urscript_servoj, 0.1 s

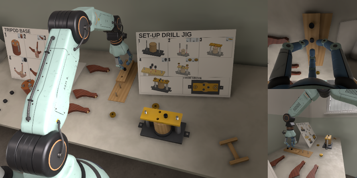R joints -5 53 69 -2 49 127, 608 54 64, 1 -1 -100, -51 -86 0, 26, tips 0 -21 146, 18 11 147, -18 10 147. Torso joints 268. Base. Camera -183 -424 904, 57 33 -75, 31 -93 -17
servoj([-0.0899, 0.9280, 1.1973, -0.0330, 0.8637, 2.2177])
rq_move(208)
set_thumb([0.000, -0.021, 0.146])
set_index([0.018, 0.011, 0.147])
set_middle([-0.018, 0.010, 0.147])
set_torso([0.268])
set_base([0.000, 0.000, 0.0000])

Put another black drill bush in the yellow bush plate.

servoj([-0.0906, 0.9572, 1.1836, -0.0336, 0.8468, 2.2203])
rq_move(207)
set_index([0.019, 0.011, 0.147])
set_middle([-0.019, 0.010, 0.147])
